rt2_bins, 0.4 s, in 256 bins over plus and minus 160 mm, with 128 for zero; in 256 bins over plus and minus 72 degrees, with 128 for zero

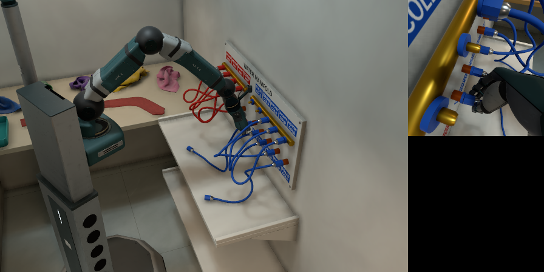R 594 -333 1003, 68 24 -69, -42 -65 -63, 11, tips -1 32 124, 22 58 126, 3 58 127. Base. Camera -602 -1246 2046, 58 56 -59, 70 -72 0

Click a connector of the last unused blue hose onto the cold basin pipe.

0 127 129 128 127 127 129 254 146 112 134 128 128 128 128 128 128 128 128 128
